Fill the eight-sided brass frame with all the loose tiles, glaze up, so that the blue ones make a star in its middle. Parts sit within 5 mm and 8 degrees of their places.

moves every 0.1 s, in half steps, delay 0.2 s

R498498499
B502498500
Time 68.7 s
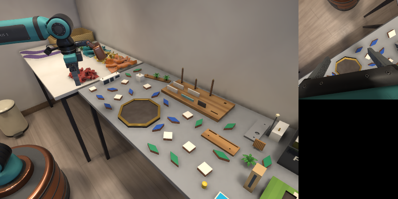C536 R413597426500600500466500594110

B506494500
B512487500
B518480500
B525473501
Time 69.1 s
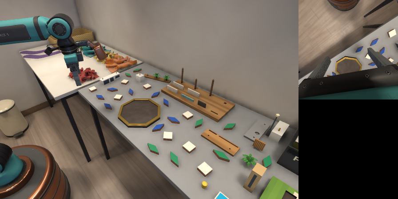C536 R414597426500600500466500594110

B530468501
B535463501
B539458500
B544453501
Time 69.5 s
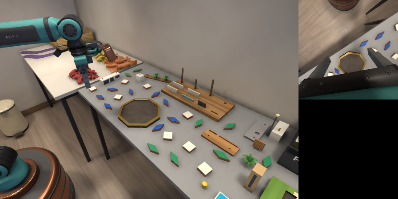C536 R428597419500600500466500594110

B547449501
B550447501
B551446500
B552445501
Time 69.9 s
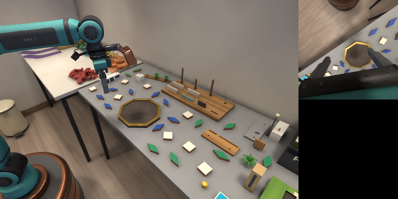C536 R451597407500600500465500594110

B552444501
B551445501
B549447500
B547450501
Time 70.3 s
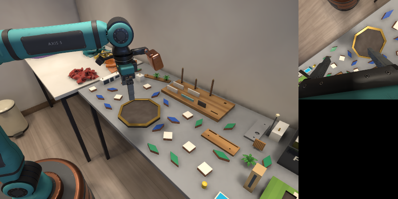C536 R478597394500600500465500594110

B544453501
B541456501
B536461500
B531467500
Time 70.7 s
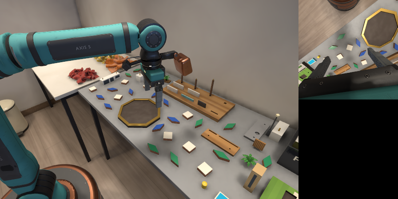C536 R503597382500600500465500594110

B525473500
B520479501
B514485501
B507492500
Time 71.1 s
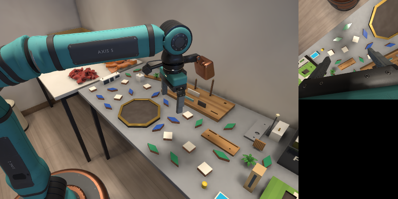C536 R518597374500600500465500594110

hold
hold
hold
hold
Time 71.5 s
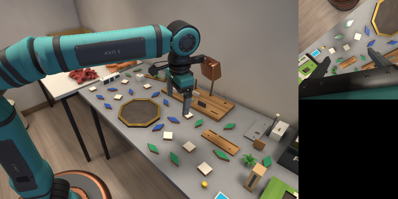C536 R522597372500600500465500594110

hold
hold
R490492515500496500460
R481490534500490500460
R466504568500482500460
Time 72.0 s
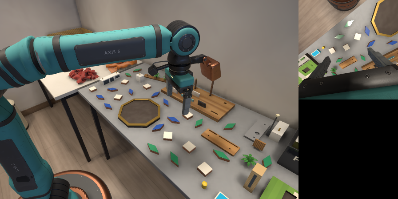C536 R522597372500600500465500594110

R455524592500476500460
R449550604500472500470
R450568600501470498500
R457590586503470499500
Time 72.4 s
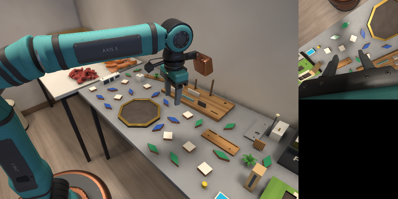C536 R517598382500600500457500590048

R466608570502470501500
R474622550502470501500
R482628536500470500500
R486630524500470500500
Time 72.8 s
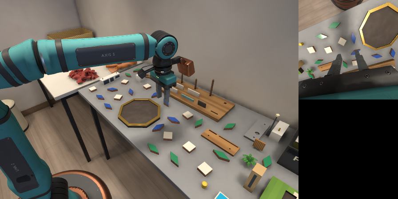C536 R510612397500600500441500581039

R490630518500470500500
R493624510501470501500
R494612506503472500500
R496586501502476499500
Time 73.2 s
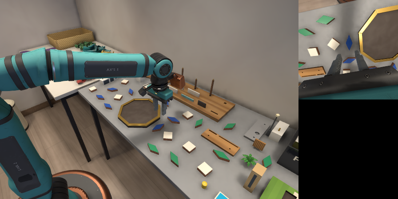C536 R508635403500600499428501569039

R497560500502482499500
R498532501
hold
hold
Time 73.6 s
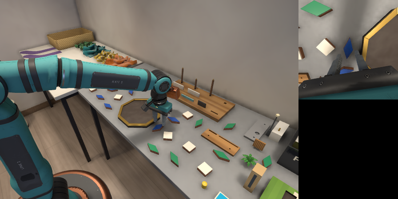C536 R507652404500600500418500557039

R499498498500500500500
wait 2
R495500496
R492506496
R492512496
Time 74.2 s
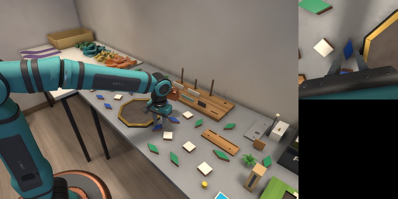C536 R507654404500600500417500556039

R494516499
R497512499
hold
R499500498
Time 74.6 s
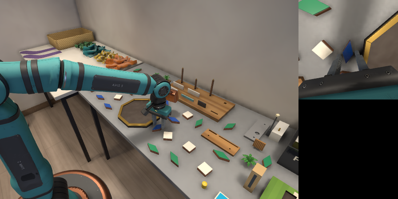C536 R506656404500600500417500556039

R499498498500500500487
hold
hold
hold
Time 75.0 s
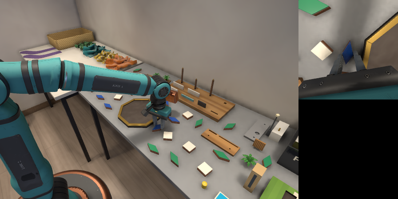C536 R506657404500600500417500556028

R498496501
R498482504500502500496
R493464512500506500500
R484448533500510500500
R469444558500514500500
R460454581500516500500
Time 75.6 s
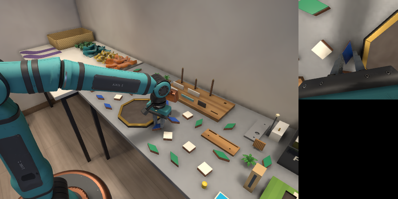C536 R506655404500600500418500557028

R455470594500516500500
R453486598500516500500
R453494599502516499500
R455500595503518500500
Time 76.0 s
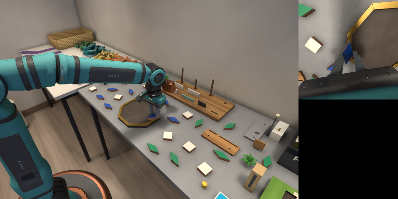C536 R500647416500600499423500564028

R458504585503516500500
R469510563501514501500
R478512540500510500500
R489510517
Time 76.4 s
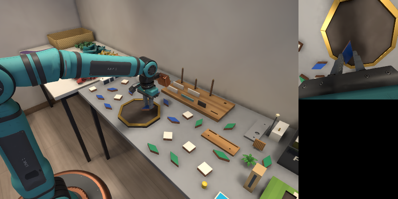C536 R493647433500600500430500571028

R495504506
hold
hold
hold
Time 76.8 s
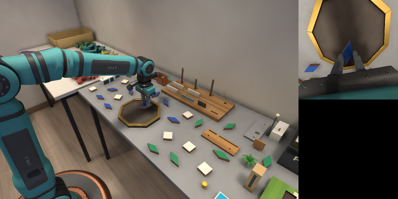C536 R490649438500600499433501574028

hold
R500496497
R498494496
hold
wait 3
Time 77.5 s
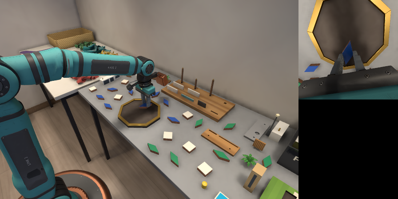C536 R490648438500600500433501574028

R500512497
R501524496
R501530496
R500522497500502500500
R499510499
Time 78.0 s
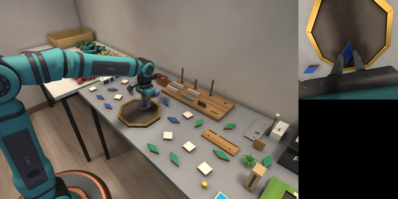C536 R490651438500600500433501574028

R499502499
hold
hold
R498498499500500500510
R498498499500500500508
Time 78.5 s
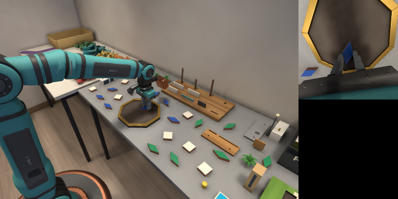C536 R490654438500600499434501575028

hold
hold
R500494497
R500486497
R500476500500498500503
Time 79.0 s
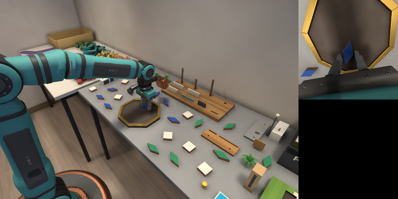C536 R490654438500600499434501575036

R505472512500494500500
R509476529500490500500
R520488556500484500500
R528496581501478501500
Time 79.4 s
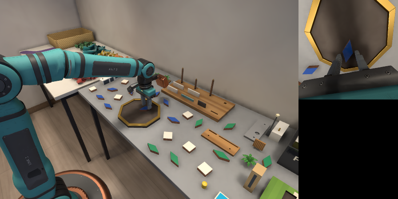C536 R491651438500600499433501574039

R535502596501474501500
R536502601500472500500
R536502602502472499500
R535504600502472499500
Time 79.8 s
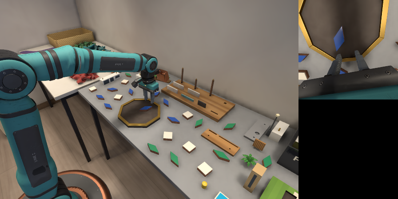C536 R495650450500600499425500566039

R533508595502472499500
R530510584500472500500
R520514560500476500500
R513516536501482502500
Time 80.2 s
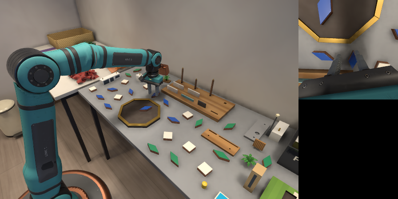C536 R501651468500600499415501552039

R505512515
R502504504502496499500
hold
hold
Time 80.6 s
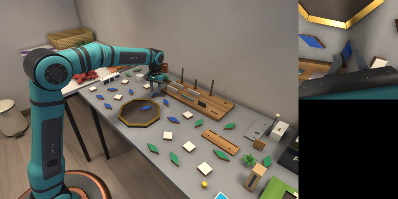C536 R504654477500600499409500541039

hold
R501508497
R502516495
R502518495
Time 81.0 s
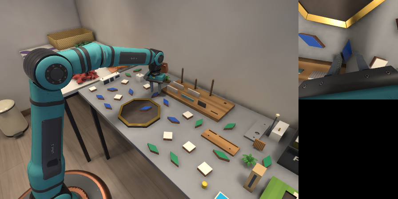C536 R504654477500600500409501541039

R500510496
R499502498
hold
R499496498500500500486
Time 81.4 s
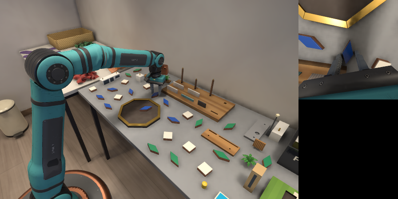C536 R505657477500600500409500541039

R499496498
hold
hold
R498488496500498500496
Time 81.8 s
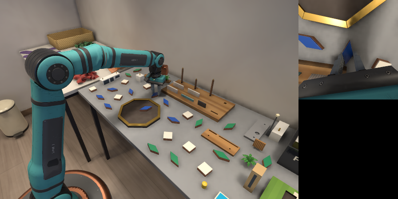C536 R505657477500600499409500541028

R497472493500494500500
R486454478500488500500
R471444454500482500500
R456446430500478500500
R446460414500476500500
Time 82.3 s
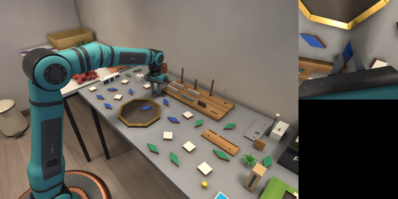C536 R504652475500600499407500537028

R441476408501476502500
R438490406501476502500
R441496408500476500500
R445500412500476500500
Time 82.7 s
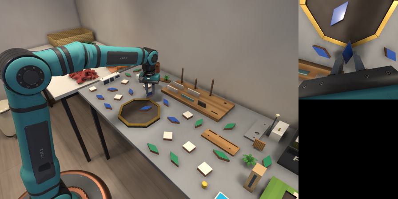C536 R495646461500600500403500523028

R456506427500480500500
R468512448500484500500
R481512472498488500500
R491506487
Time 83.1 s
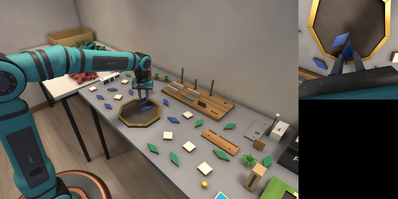C536 R486647447500600500400500510028

hold
hold
hold
R500510498
R500522498502502500500
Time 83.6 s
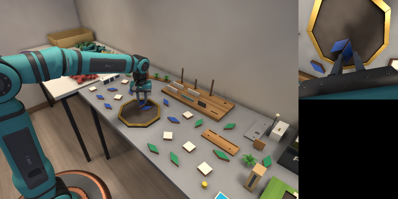C536 R484649444500600499400500506028

R500528496
R500524496
R500512496500500500500
hold
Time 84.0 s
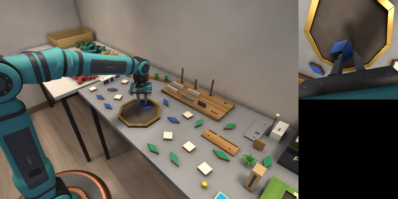C536 R485652444500600500400500506028

hold
hold
R500498498500500500510
R500498498500500500508
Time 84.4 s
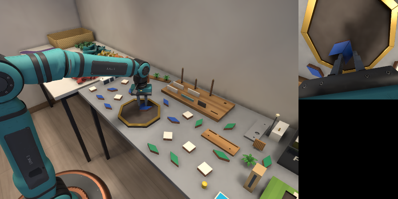C536 R485654444500600500400500506028

hold
hold
R498490498
R498480498
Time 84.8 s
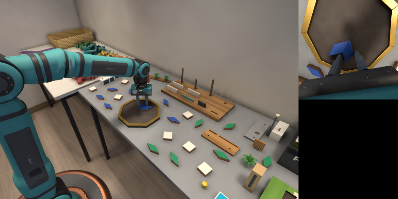C536 R485654444500600500400500506036

R494472504500496500503
R489474517500490500500
R478482537500480500500
R467492562500470500500
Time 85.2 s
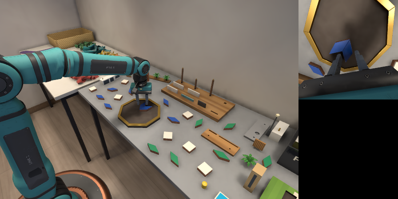C536 R484651445500600500400500505039

R457496579500464500500
R451500589502460500500
R450502592502460500500
R450502592502460500500
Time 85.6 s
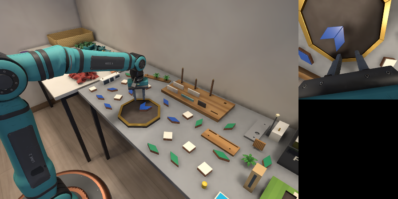C536 R479650455500600499401500488039

R450500591500460500500
R450502590499460502500
R451502587502458501500
R456508579502458501500
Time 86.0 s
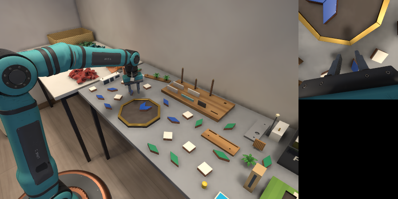C536 R470650472501600499407500464039

R464512565502462501500
R475516543500470500500
R485514523502480501500
hold
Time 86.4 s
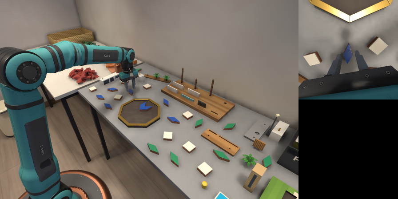C536 R463652485500600499418500443039

R497502500
hold
hold
hold
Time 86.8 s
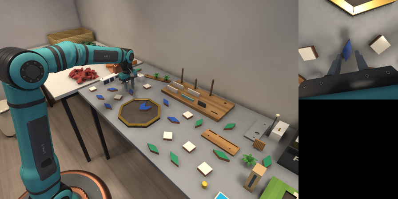C536 R462654487500600500422500438039

R500506497
R501514496
R501516496
R500510497
hold
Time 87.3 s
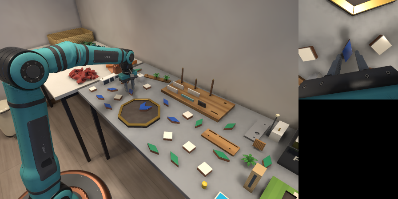C536 R462655487500600500422500438039

hold
R500498497500500500486
hold
hold
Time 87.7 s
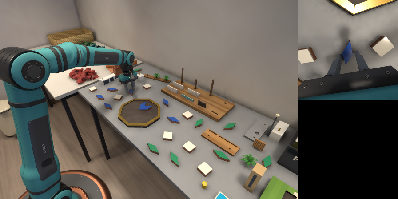C536 R462657487500600500422500438039

hold
R500494497500500500496
R501478493
R504460482500498500500
R514446453
R524442422500496500500
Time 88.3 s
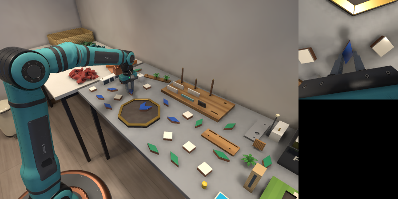C536 R462656487500600500422500438028

R532454393
R534470381500496500500
R536486377498496499500
R537492377
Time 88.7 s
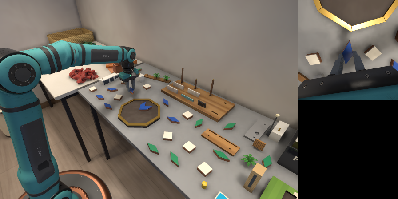C536 R466648476500600500423500436028

R535498383498496499500
R531502395
R524510420
R515514447498498499500
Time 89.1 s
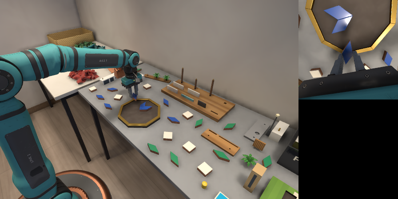C536 R472646455500600500424500435028

hold
R502504489
hold
hold
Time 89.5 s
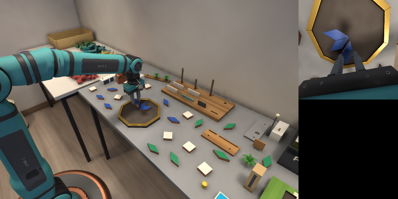C536 R475648444500600500425500434028

hold
R500512500
R500524500500502500500
R501530499
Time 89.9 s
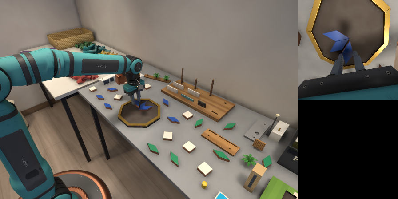C536 R476649444500600500425500434028

R503522497
R503510497
hold
hold
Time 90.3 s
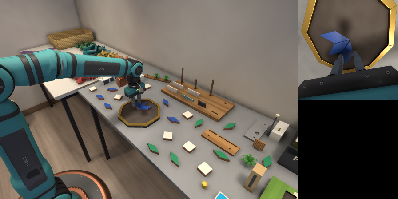C536 R476653444500600499425500434028

hold
R498498496500500500510
R498498496500500500508
hold
R498496499
